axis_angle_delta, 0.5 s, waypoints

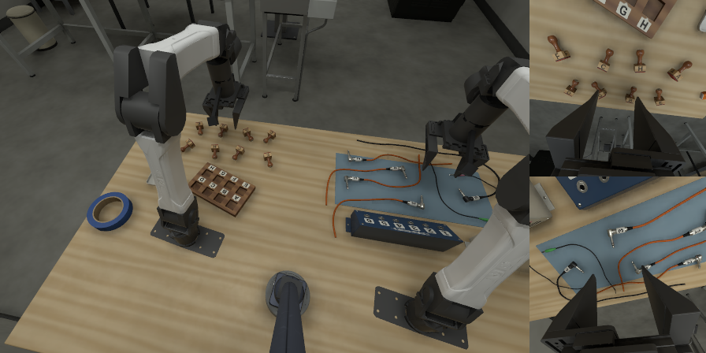R 398 -297 947, 2 -3 -100, -2 100 -3, 75. L 380 310 940, 11 0 -99, -8 100 -1, 60. Camera -93 23 1453, 53 18 -83, 32 -95 0

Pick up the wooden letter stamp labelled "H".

left position: -3.9 2.8 -4.3; rotation: 0.18 -0.63 0.76 17.1; gripper: 5.0
